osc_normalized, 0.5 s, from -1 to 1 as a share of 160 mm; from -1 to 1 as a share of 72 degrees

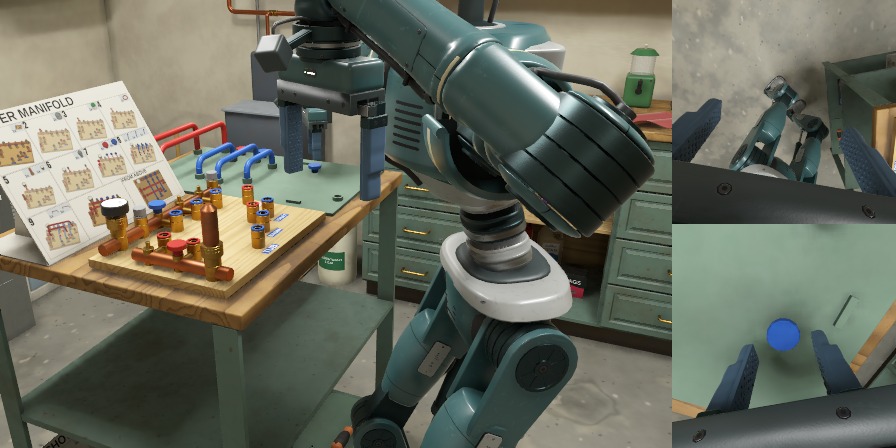R 202 -666 923, 0 1 -100, 10 -100 -1, 50. L 270 309 1186, 0 1 -100, 58 -82 0, 110. Base. Camera 340 953 1399, -11 -92 -39, -99 12 0

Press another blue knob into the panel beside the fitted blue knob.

[0.003, 0.002, -0.138, 0.000, 0.000, 0.000, 0.08, 0.000, 0.000, 0.000, 0.000, 0.000, 0.000, -1.00, 0.000, 0.000, 0.000]
